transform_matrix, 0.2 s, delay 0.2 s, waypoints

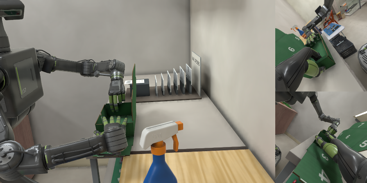R 455 -167 811, -8 50 -86, -13 85 51, 50, tips 69 88 86, 35 150 88, 5 156 99, -23 148 93, -51 126 78. L 444 81 857, 2 -16 -99, -1 99 -16, 5, tips 14 -35 124, 23 -55 124, 5 -54 122, -10 -43 56, -22 -42 51. Base. Camera 606 -1010 1272, -4 96 -29, 100 3 -7
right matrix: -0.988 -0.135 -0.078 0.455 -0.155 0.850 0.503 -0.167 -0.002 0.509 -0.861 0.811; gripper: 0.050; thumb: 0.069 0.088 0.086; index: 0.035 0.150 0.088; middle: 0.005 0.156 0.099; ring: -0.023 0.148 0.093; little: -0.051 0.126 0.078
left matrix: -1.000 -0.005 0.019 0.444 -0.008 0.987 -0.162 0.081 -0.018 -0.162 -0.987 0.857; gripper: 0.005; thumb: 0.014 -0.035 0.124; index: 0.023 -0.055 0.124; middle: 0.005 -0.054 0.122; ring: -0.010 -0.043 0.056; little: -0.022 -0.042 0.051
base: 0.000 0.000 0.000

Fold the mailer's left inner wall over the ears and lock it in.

right matrix: -0.988 -0.121 -0.095 0.456 -0.152 0.859 0.489 -0.167 0.022 0.497 -0.867 0.803; gripper: 0.049; thumb: 0.069 0.087 0.087; index: 0.035 0.149 0.087; middle: 0.005 0.157 0.098; little: -0.052 0.125 0.078
left matrix: -1.000 -0.010 0.007 0.444 -0.011 0.999 -0.036 0.081 -0.007 -0.036 -0.999 0.843; gripper: 0.000; thumb: 0.017 -0.048 0.119; index: 0.023 -0.052 0.123; middle: 0.006 -0.052 0.123; ring: -0.010 -0.043 0.057; little: -0.022 -0.042 0.052
